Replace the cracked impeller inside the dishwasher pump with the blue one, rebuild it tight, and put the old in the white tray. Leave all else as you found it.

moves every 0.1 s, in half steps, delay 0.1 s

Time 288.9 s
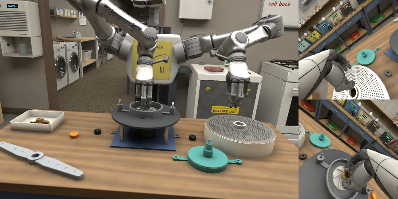C518 R499571458499600500505500400040t514522634i526579636m507579635r489543571e429472498 L578562446500600500506500600039t514477634i526422635m507422635r489457571e645494532

R496498500500412496500
R496498500500434496500e437532507
R497500501502456496500
R500498500501474498500
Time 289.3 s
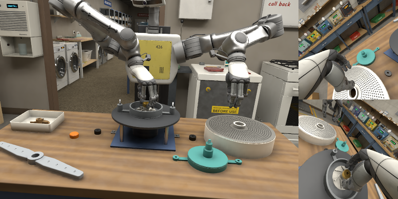C518 R499571458499600499559500419040t514522634i526579636m507579635r489543571e412477500 L578562446500600500506500600039t514477634i526422635m507422635r489457571e645494532

R498498499501488498500
hold
R496500503
hold
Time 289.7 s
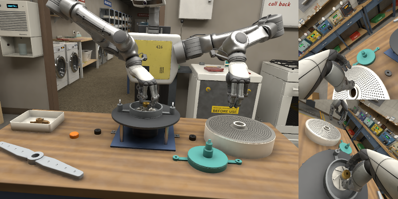C518 R499571458499600500566500425040t514522634i526579636m507579635r489543571e409480500 L579562446500600500506500600039t514477634i526422635m507422635r489457571e645494532

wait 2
Rt500503500i500495500m500497500
R498498504500502500500t501505500i500494500m500495500
Ri500494500m500495500
R499498502500502500500t501504500i500494500m500495500
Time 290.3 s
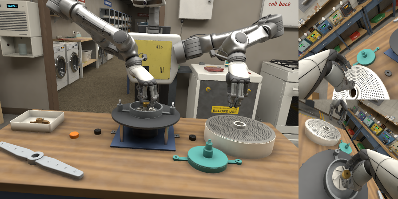C518 R499571458500600500565500424031t515526634i526573636m507574635r489543571e409480501 L578562446500600500506500600039t514477634i526422635m507422635r489457571e645494532

R499500502500502500500t501503500i500494500m500495500
Rt501503500i500494500m500495500
R496498503500506500500t501503500i500493499m500495500
R496498503498512499500t501504500i500496499m500495500
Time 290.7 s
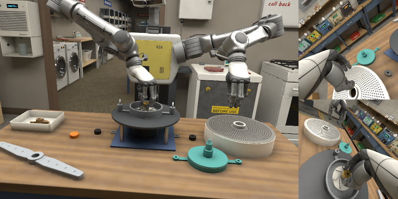C518 R499571458499600500564500423023t515529634i526568636m507569635r489543571e409480500 L578562446500600500506500600039t514477634i526422635m507422635r489457571e645494532

R498498504498524499500t500499500i499498499m500499500
R498498504500538500500t501513496i498491497m500494497r500500499
R498500504502566501500t503528490i497484494m499487493r500500497
R498500504502592501500t504537484i496479492m499481491e590468488
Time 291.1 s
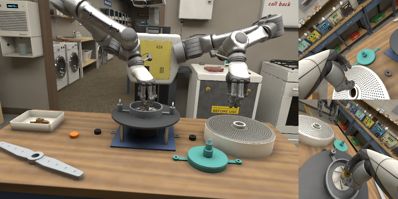C518 R499571458500600501539501408019t516532633i526566635m507568635r489544570e416475500 L578562446500600500506500600039t514477634i526422635m507422635r489457571e645494532

R498498504499606502500t504536485r500500497
R498498504498608504500t504535485i496479492r500500497
R498498504499608502500t504535485r500500497
R498498504501608503500t504536485r500500497e604508484
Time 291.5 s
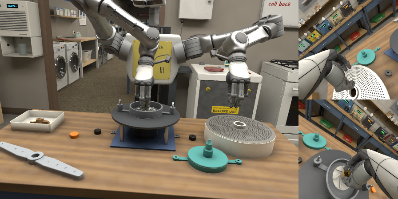C518 R499571458501600500465500406018t516532634i527565635m507567635r489544566e437472497 L579562446500600500506500600039t514477634i526422635m507422635r489457571e645494531

R498498504501608503500t504536484r500501497
R500498504501608503500t504536484r500501497
R500498504502606501500t504536484r500501497
R498498504502606501500t504536484
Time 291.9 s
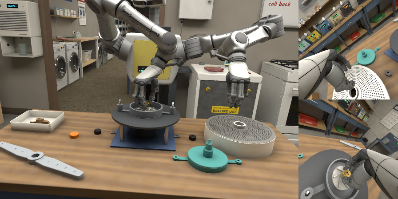C518 R499571458500600500410500457018t516532633i528565636m507567635r489545563e452477493 L579562446500600500506500600039t514477634i526422635m507422635r489457571e645494531

R498498504500606500500t504535485m499482491r500501498e541546480
R498498504500606500500t504535485
R499498502500606500500t504536484r500502499
R499498502500606500500t504535484
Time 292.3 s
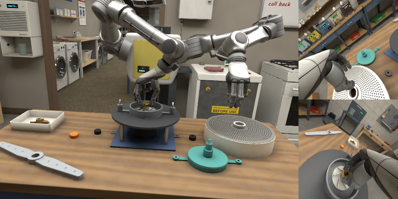C518 R499571458500600500405500532018t516532634i528565636m508567635r489546561e458486489 L578562446500600500506500600039t514477634i526422635m507422635r489457571e645494532

R499498502501606498500t504535485
R499498502501606498500t504535485e471542482
R499498502501606498500t504535485
R499498502500602500500t504535485
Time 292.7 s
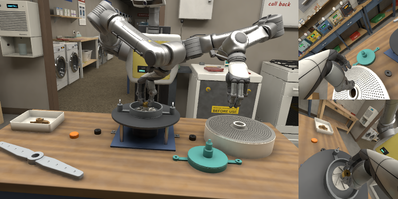C518 R499571458500600500453500588018t516532633i528565636m508567635r489547560e452494486 L578562446500600500506500600039t514477634i526422635m507422635r489457571e645494532

R499498502500588500500t504535485
R499496502500568500500t504535485
R499496502499546497500t504532487i495481493m498484492
R499498502499528497500t503528489i495483493m498485493
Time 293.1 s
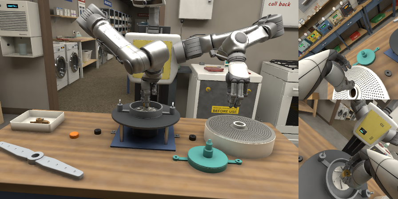C518 R499571458499600501499499600018t516532633i528565636m508567635r489547560e444496485 L578562446500600500506500600039t514477634i526422635m507422635r489457571e645494532

Rt504532487i495481492m499484492
Rt504535485i495479491m499482491
R499496502498500499500t504535484
Rt504535484m499482491
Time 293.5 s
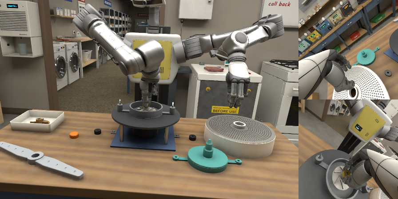C518 R499571458500600501508499600017t516532633i528565636m506567635r489547560e440496485 L579562446500600500506500600039t514477634i526422635m507422635r489457571e645494532

Rt504532486i494481492m501484492
R498498504500506500500t502524491i494484494m501489495r500500499
R496498503500544500500t503526490i494483493m500488494e469496505
R496496503500580500500t503525491i494484494m499488495
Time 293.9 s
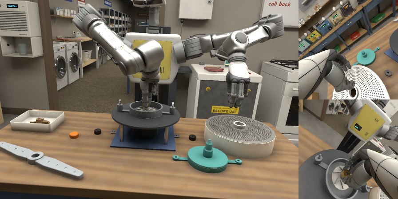C518 R499571458500600500513500599018t516532633i528565636m506566635r489547560e440496485 L579562446500600500506500600039t514477634i526422635m507422635r489457571e645494532

R497496501498566499500t503529489i495482493m500487494
Rt504533487i495480492m500485493r500500501
Rt504536485i495478491m500483492
R499498502501502498500t504536485
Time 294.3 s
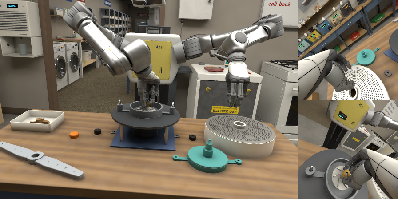C518 R499571458500600500546500589017t516532633i528566636m506566635r489547560e430494487 L579562446500600500506500600039t514477634i526422635m507422635r489457571e645494532

Rt504535485
Rt504535485
R498498504499508502500t504535485
R498498504499546502500t504536485
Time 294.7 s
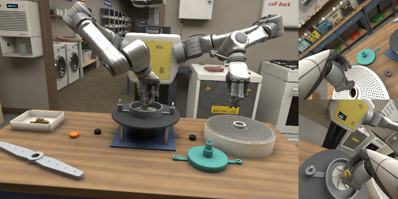C518 R499571458501600500547499588018t516532633i527566636m506566635r489547560e430494487 L578562446500600500506500600039t514477634i526422635m507422635r489457571e645494532

R499498502500580500500t504536485e437476525
R496496503499566497500t504536484
Rt504536484
Rt504536484
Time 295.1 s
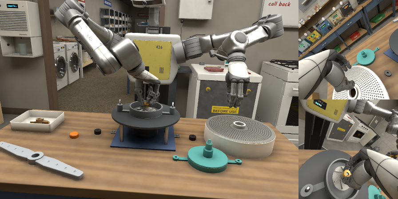C518 R499571459500600500578500563018t516532634i527565636m506567635r489547560e421490491 L578562446500600500506500600039t514477634i526422635m507422635r489457571e645494532

R501498498500502500500t504536484
Rt504536484
Rt504536484
Rt503528490i496484494m500486494 L497498501t500502500i500498500m500498500
Rt501510497i499495498m500495498 L492498494500502500500t499506500i500494500m500494500
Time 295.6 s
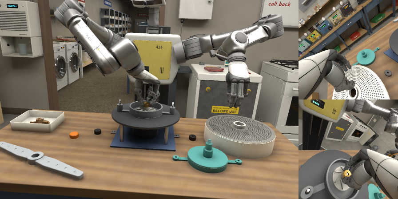C518 R499571459500600500578500562018t516532633i527565636m506567635r489547560e420490491 L578562446500600500506500600039t514477634i526422635m507422635r489457571e645494532

R500496500t500499500i500501500m500501500 L483498481500504500500t499509500i500491500m500491500
L466498459500504500500t498510500i500490500m500489500
R500492500i499500500 L451500441500506500500i500493500
R497486501t500500499i499500500m500501500 L438504426500508500500m500496500
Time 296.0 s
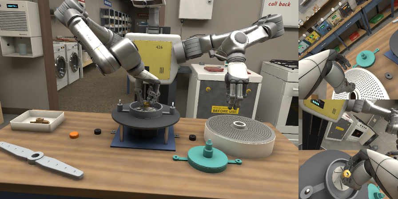C518 R499571458500600500578500562022t515529634i527567636m506569635r489547560e421490491 L574562440500600501508499600059t513486634i526412635m507411635r489457571e640494523

R497474501t500498500i500502500m500503500 L431514418498510499500e437502410
R495458502500494500500t499495500i499507499m500506500r500499503 L433532419498508499500t500501500
R489446504500486500500t499492501i499511499m500509500r500497506 L436548425497508501500
R479450503500470500500t499491500i499512499m500510500r500497507 L446556436497506501500
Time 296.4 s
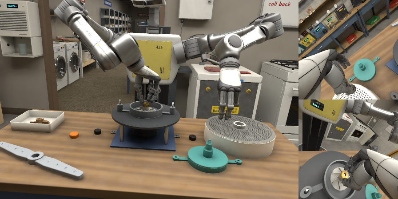C518 R499565458500600500577500564030t515526634i526572636m506573635r489546562e421486493 L561567423500600501514499599063t512489634i526410635m507409635r489457571e628496505

R466464501500454500500t499495500i500507500r500498507 L456556448497506501500
R453482501500434500500 L470542465
R442494501500420500500r500500503 L481526480
R437500503499412502500 L491510491
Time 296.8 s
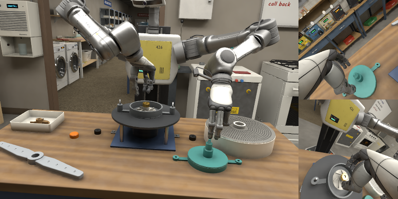C518 R491558458501600500548500587045t514520634i526581635m506581635r489543570e424487491 L553578413500600501518499598064t512489634i526409635m507409635r489457571e621502497

R437500503499410502500r500500501e537504489
R437500503499410502500 L498498504498502499500
R437500501501410503500 L498498504
R436502500501410503500
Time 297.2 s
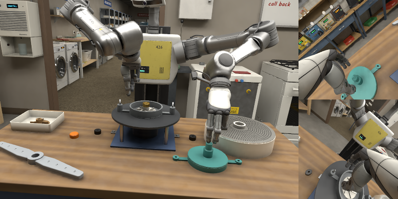C518 R478558458502600499488501599045t514520634i526581635m506581635r489543571e427486491 L552579412500600500518500598064t512489634i526409635m507409635r489457571e620503496

R436500500501410503500
R435500502499410502500e494474513
R435498502499410502500e484468519
R435500502499410502500e473468523
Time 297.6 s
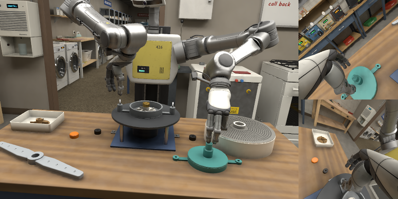C518 R467558457502600500437501578045t514520634i526581635m506581635r489543571e426483493 L552579412500600500519500598064t512489634i526409635m507409635r489457571e620503496

R436500500499410502500
R436500500499410502500
R436498500499410502500
R435498502497410501500
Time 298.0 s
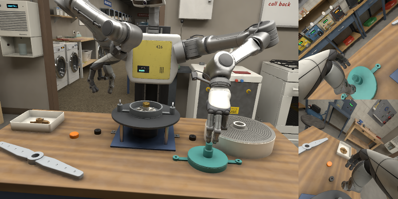C518 R453558457501600501402501518045t514520634i526581635m506581635r489543571e414475501 L552579412500600500519500598064t512489634i526409635m507409635r489457571e620503496

R435500502497410501500e419482556
R435500502499410502500e413488565
R436498500499410502500e405498572
R436498500498410499500e394512582
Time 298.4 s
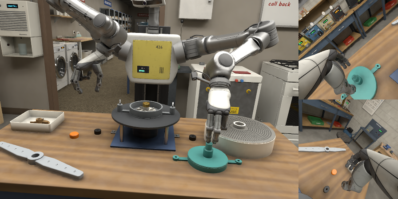C518 R440559456500600501411500455045t514520634i526581635m506581635r489543571e395472515 L552579412500600500519500598064t512489634i526409635m507409635r489457571e620503496

R436498500498412499500e392524590
R437500503498414499500e396536594
R439504502498416499500e405544594
R448516502498426499500
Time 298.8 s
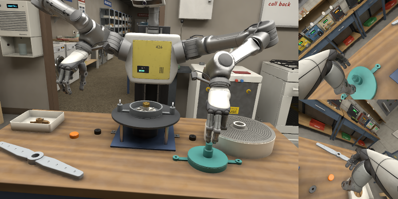C518 R427559456499600500454500411045t514520634i526581635m506581635r489543571e374478534 L552579412500600500519500598064t512489634i526409635m507409635r489457571e620503496

R456530499498440499500
R470534499498458499500
R482530500501474498500
R492516503501488498500
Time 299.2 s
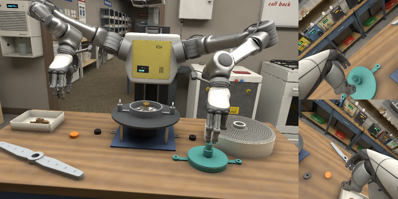C518 R419564456499600500491500400045t514520634i526581635m506581635r489543571e366485543 L552579412500600500518500598064t512489634i526409635m507409635r489457571e620503496

hold
R501498503
hold
hold
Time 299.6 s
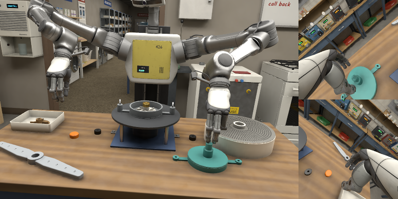C518 R418566456500600500494500400045t514520634i526581635m506581635r489543571e365486544 L552579412500600500518500598064t512489634i526409635m507409635r489457571e620503496

hold
hold
R504498502
hold
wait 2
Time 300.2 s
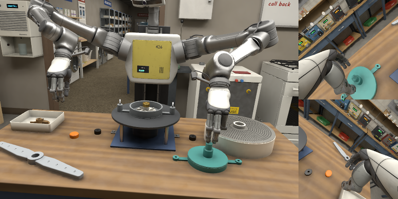C518 R419566456500600500494500400045t514520634i526581635m506581635r489543571e366486543 L552579412500600500518500598064t512489634i526409635m507409635r489457571e620503496

L501518503t501497500i500504500m500504500
L503538504t501495500i500505500m500505500
L503554504500498500500i500505500m500505500e494530488
L504554502t501496500i500505500m500505500e494530488
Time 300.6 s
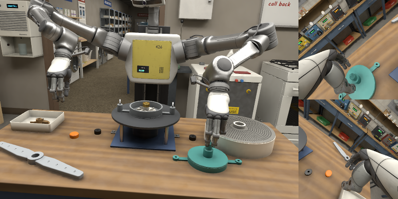C518 R419566456500600500494500400045t514520634i526581635m506581635r489543571e366486543 L552584412500600500518500598056t513486634i526413635m507413635r489457571e620505495

L501546503t501496500i500505500m500505500e494532488
L501532503t501496500i500505500m500505500e497524492
L501520503t501496500i500505500m500505500e496516494
L501510503t501496500i500505500m500505500e495506496
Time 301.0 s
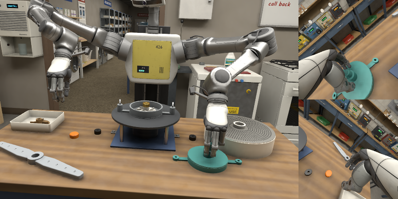C518 R419566456500600500494500400045t514520634i526581635m506581635r489543571e366486543 L552593412500600500518500598045t513481634i526420635m507420635r489457571e620511494

Lt501496500i500505500m500505500e495508496
Lt501496500i500505500m500505500
Lt501496500i500505500m500505500
Lt501496500i500505500m500505500
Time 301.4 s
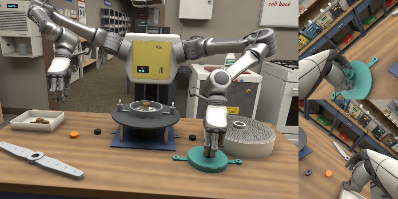C518 R419566456500600500494500400045t514520634i526581635m506581635r489543571e366486543 L552594413500600500518500598034t514476634i526426635m507426635r489457571e620512494

Lt501496500i500505500m500505500
Lt501496500i500505500m500505500
L501500503t501496500i500505500m500505500
Li500501499m500502499
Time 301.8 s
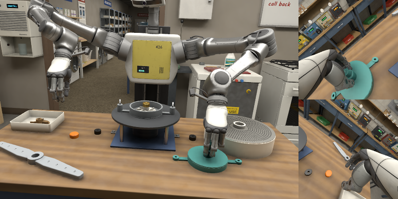C518 R419566456500600500494500400045t514520634i526581635m506581635r489543571e366486543 L552594413500600500518500598026t515473634i526431636m507431636r489457571e620512494

Lt501489498i499504499m500504498r500500498
Lt502482495i498507497m500507496r500500497
Lt502481495i498508498m500508497r500500497
L502498501t502481494i499510497m499510496r500500497
L502488501t501482495r500500497
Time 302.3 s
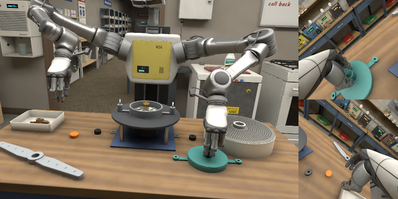C518 R419566456500600500494500400045t514520634i526581635m506581635r489543571e366486543 L552594413500600500518500598024t515471634i525431635m507431635r489457569e620512494

L502476501t501482495r500500497
L499452502t501482495r500500497
L497432505t501482495r500499497e497458507
L487412514t501482495r500499497e495446511
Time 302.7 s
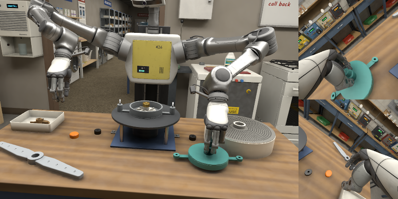C518 R419566456500600500494500400045t514520634i526581635m506581635r489543571e366486543 L552588413500600500518500598024t515471634i526431635m506431635r489456564e620507495

L475406524t501482495r500499497e494442513
L458408537t501482495m500509497r500499498
L446412547t501481495
L437420556t501482495r500498499
